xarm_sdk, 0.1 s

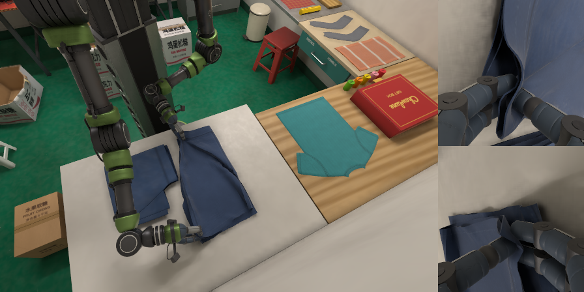R 640 -294 44, 46 56 -69, -27 -65 -71, 0, tips 0 -3 141, 12 8 144, -12 8 144. L 269 -63 38, 64 -1 -77, 76 -13 64, 0, tips 0 6 146, 12 -3 147, -12 -6 148. Base. Camera 728 -339 865, -32 38 -87, 71 70 5
right.set_servo_cartesian([639.9, -294.3, 44.0, -134.0, -8.4, -31.5])
right.set_gripper_position(0)
right.move_thumb(0.0, -3.4, 140.6)
right.move_index(11.5, 8.1, 144.2)
right.move_middle(-11.5, 7.7, 143.6)
left.set_servo_cartesian([269.0, -63.0, 37.7, 140.2, -4.2, 84.1])
left.set_gripper_position(0)
left.move_thumb(0.0, 6.0, 145.6)
left.move_index(11.5, -2.7, 146.8)
left.move_middle(-11.5, -6.4, 147.6)
base.move(0.0, 0.0, 0.0)

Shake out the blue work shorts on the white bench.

right.set_servo_cartesian([640.4, -293.5, 43.8, -134.1, -8.4, -31.5])
right.set_gripper_position(1)
right.move_thumb(0.0, 15.4, 128.7)
right.move_index(11.5, -9.6, 135.7)
right.move_middle(-11.5, -7.9, 136.1)
left.set_servo_cartesian([268.6, -63.0, 37.7, 140.2, -4.2, 84.1])
left.move_thumb(0.0, -25.3, 124.7)
left.move_index(11.5, 21.3, 132.5)
left.move_middle(-11.5, 21.1, 132.1)
base.move(0.0, -0.1, 0.0)
